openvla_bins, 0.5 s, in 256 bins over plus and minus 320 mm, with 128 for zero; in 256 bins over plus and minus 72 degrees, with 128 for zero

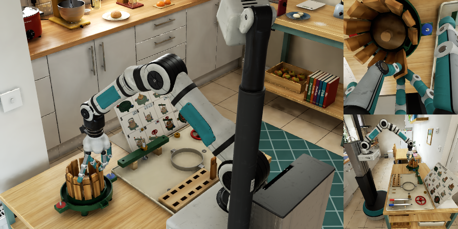R -279 197 1726, 0 86 52, 97 13 -22, 6, tips 0 -11 146, 99 -32 140, 7 10 146, -6 9 146, -100 -33 140. Base. Camera 1251, 0 -85 -52

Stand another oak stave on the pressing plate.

128 129 130 128 126 127 0 128 128 128 128 128 128 128 128 128 128 128 128 128 128 128 128 128 128
